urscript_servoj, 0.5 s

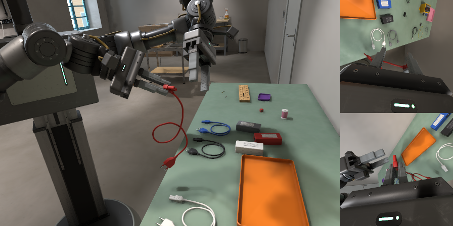R joints 85 -13 -60 81 -57 -31 -31, 534 286 1172, 38 80 -47, 38 -60 -71, 11. L joints 114 69 -85 108 -70 13 -11, 555 377 1172, 54 -42 -73, 33 -70 64, 56. Torso joints 725. Camera 1034 64 1355, -82 38 -42, 45 89 -8
servoj([1.4816, -0.2196, -1.0417, 1.4164, -1.0023, -0.5483, -0.5379]) # right
rq_move(230) # right
servoj([1.9867, 1.2114, -1.4767, 1.8912, -1.2208, 0.2301, -0.1843]) # left
rq_move(126) # left
set_torso([0.725])

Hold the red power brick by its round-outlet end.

servoj([1.4528, -0.2247, -1.0335, 1.4606, -1.0078, -0.5942, -0.4609]) # right
rq_move(255) # right
servoj([1.9280, 1.3406, -1.5306, 1.9071, -1.3420, 0.0029, -0.3054]) # left
